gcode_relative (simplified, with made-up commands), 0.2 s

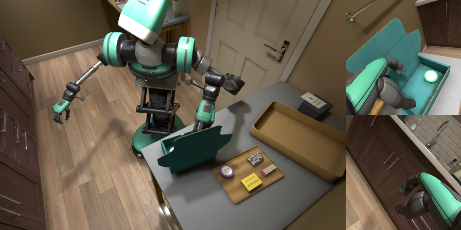R 360 -539 783, 27 -18 -95, 89 -34 31, 27, tips 15 26 125, 24 68 125, 6 68 125, -10 40 66, -22 39 59. L 459 303 1025, 3 -20 -98, -100 -1 -3, 75, tips 15 -2 125, 24 -92 126, 7 -92 125, -10 -40 64, -21 -39 59. Base. Camera 968 302 1693, -64 -13 -76, -18 98 -2

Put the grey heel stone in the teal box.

T1 G91 G1 X0.0 Y0.0 Z0.0 A0.0 B0.0 C0.0 S27.2
T2 G91 G1 X-14.9 Y34.9 Z27.7 A2.4 B-0.4 C-4.5 S75.4
